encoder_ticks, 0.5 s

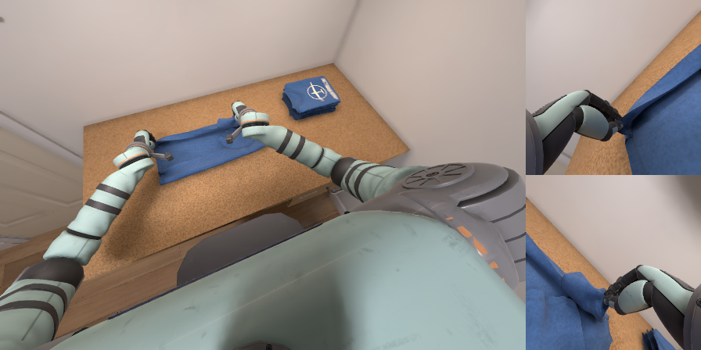R joints 28 25 -35 103 11 -77 74, 552 -131 891, 39 -1 -92, 92 -1 39, 0, tips 15 38 103, 18 48 106, 4 39 102. L joints 31 32 -38 88 7 -58 76, 595 194 839, 40 2 -92, -92 -3 -40, 0, tips 15 -38 102, 19 -49 106, 6 -44 104. Torso joints 290. Base. Camera 92 -25 1396, 38 -19 -91, -38 -92 3
2372,2329,1650,3222,2172,1173,2890,0,15,38,103,18,48,106,4,39,102,2404,2410,1615,3051,2128,1390,2915,0,15,-38,102,19,-49,106,6,-44,104,290,0,0,2048

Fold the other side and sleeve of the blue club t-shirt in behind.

2269,2313,1603,3220,1966,1251,2978,0,18,70,82,15,20,91,4,33,98,2363,2395,1616,3052,2003,1438,2960,0,18,-67,83,16,-23,91,5,-35,99,290,0,0,2048
